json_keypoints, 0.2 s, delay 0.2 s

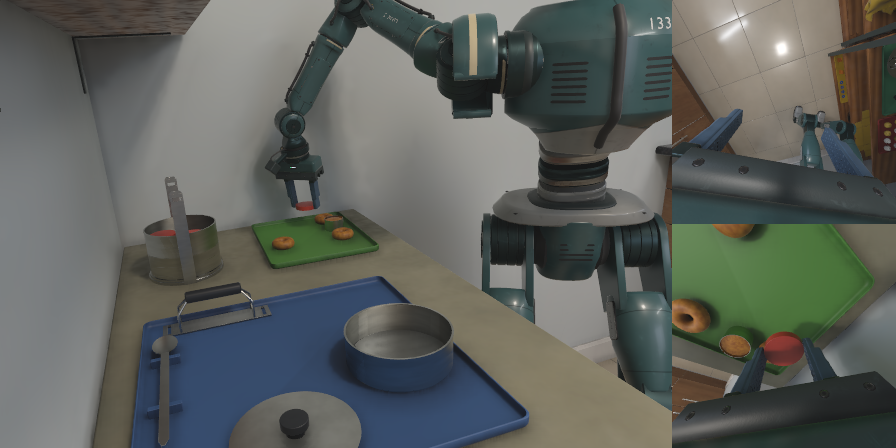R -133 -603 69, -21 4 -98, -21 -98 1, 51. L 380 374 241, 0 0 -100, 0 -100 0, 110. Base. Camera 1015 -265 388, -93 -21 -30, -20 98 -7
{"right": {"points": [-107.3, -606.8, 185.8, -125.0, -567.8, 68.2, -140.0, -637.3, 68.9]}, "left": {"points": [380.0, 373.6, 361.3, 380.1, 308.6, 241.3, 380.0, 438.6, 241.4]}, "base": [0.0, 0.0, 0.000]}

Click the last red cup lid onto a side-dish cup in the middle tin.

{"right": {"points": [-89.0, -534.4, 191.9, -116.1, -506.5, 74.6, -114.5, -565.6, 75.1]}, "left": {"points": [380.2, 373.5, 361.2, 380.3, 308.5, 241.2, 380.1, 438.5, 241.2]}, "base": [0.1, 0.1, 0.000]}
